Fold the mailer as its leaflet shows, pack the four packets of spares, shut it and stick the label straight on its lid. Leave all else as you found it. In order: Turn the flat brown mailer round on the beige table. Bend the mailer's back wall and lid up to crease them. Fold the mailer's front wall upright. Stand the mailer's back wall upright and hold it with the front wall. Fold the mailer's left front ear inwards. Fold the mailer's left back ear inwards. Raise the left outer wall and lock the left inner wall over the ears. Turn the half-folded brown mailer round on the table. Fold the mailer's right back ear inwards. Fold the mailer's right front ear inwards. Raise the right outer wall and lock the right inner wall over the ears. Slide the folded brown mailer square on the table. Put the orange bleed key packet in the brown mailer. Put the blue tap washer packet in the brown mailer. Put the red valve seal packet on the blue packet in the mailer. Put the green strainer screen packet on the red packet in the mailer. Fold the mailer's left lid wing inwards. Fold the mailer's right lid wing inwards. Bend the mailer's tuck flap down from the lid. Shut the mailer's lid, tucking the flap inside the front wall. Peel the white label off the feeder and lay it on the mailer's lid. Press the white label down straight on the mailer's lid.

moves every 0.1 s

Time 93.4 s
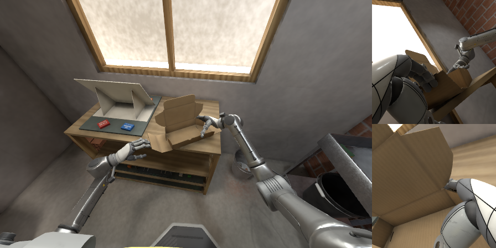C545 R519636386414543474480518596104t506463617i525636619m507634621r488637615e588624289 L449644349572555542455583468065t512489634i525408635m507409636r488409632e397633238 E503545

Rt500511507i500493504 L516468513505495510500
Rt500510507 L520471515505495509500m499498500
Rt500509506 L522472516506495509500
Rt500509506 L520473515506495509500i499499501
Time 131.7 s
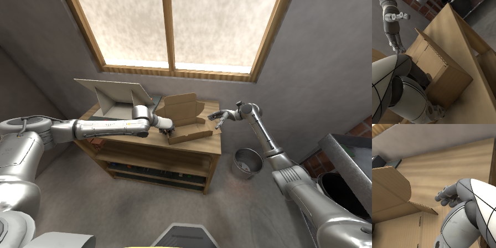C545 R545631393417549475491531594104t508481628i525619632m507619632r489623626e601614294 L476641379495595531401500485007t516465635i526441636m507442636r488443632e383569313 E503545

Rt501508504i500489504m500489503r500489506 Lt503475491i497514494m499504497
Rt501505502i500489502m500489501r500489503 Lt504464483i496520491m499508495r500505498
R499500499t500500499i500490501m500490500r500490501 Lt504463482i496521490r500507497
Rt500500501i500492500m500490500r500490500 Lt504463482i494522490m500509495
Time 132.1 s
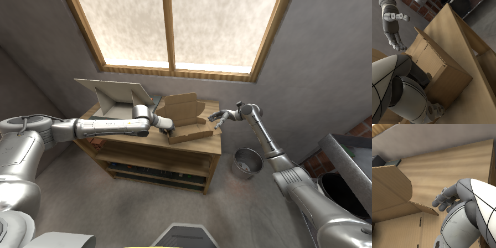C545 R545630392417551477492531595101t509488631i524604635m507604635r489609631e602614292 L476641379495595530401500486004t516462634i526442636m506443635r488445632e384569314 E503545

Rt500504502i500491500m500490500r500490500 Lt504464483
Rt501508503i500490500m500489500r500489500 Lt504465483i496524489r501506497
R500499500t502510502i500496500m500495500r500489500 Lt504464483i495523489r501507497
Rt502510501i500496500m500496500r500495500 Lt504464483
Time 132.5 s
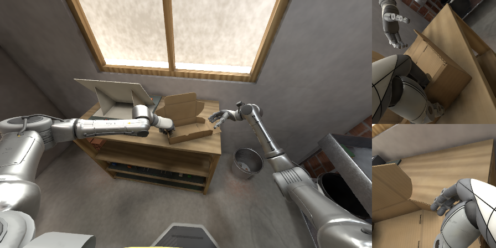C545 R545630392417551476492531595080t510496634i524594636m506592635r489593631e602614293 L476641379495595530401500486004t516462634i524441636m507443635r488446632e384569314 E503545

R500499499t502510500i500497500r500497500 Lt504464483
R501498496501501499500t502510500 L500498499500501500500t504464483
R502498495t502510500 Lt504464483m499508496
R502497495501501499500t500510500i500493500m500497500r500499500 L500498499501501500500t504464483
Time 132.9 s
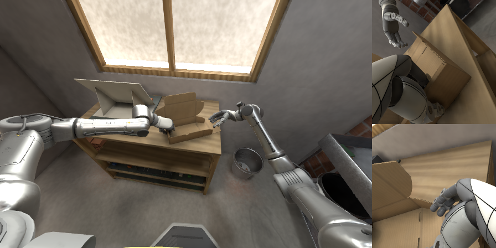C545 R546630391417552478493530595065t512509634i524591636m506590635r489592631e602615292 L476641379496595530401500487004t516462634i524441636m507443635r488446632e384568314 E503545

R502496490503502497500t500499500i501500500m500500501 L500498500501504500500t503464483
R502493477507505492500t500499500m500501500 L499499504500510500500t503464483
R503490464510508489500t500500499i500503500 L499498509500515500500t503464483
R503488458511509487500t500502500 L499497510500518500500t503464483
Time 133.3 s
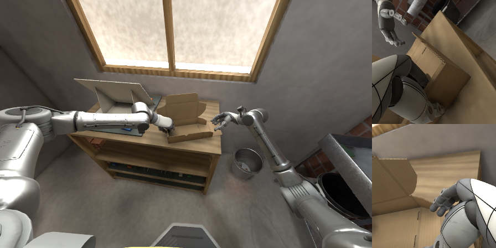C545 R547627382423563491505520598064t512511634i525590636m506591635r489591631e606620282 L476641382501595531400500503004t516462634i524441636m507443635r488446632e385563317 E503545

R502489457511508487500 L500497510500518500500t503464483
R500490458511508487500 L500498511500518500500t503464483
R496492460509509489500 L501499511500518500500t503464483
R489493461507511491500 L502499510500519500500t503464483
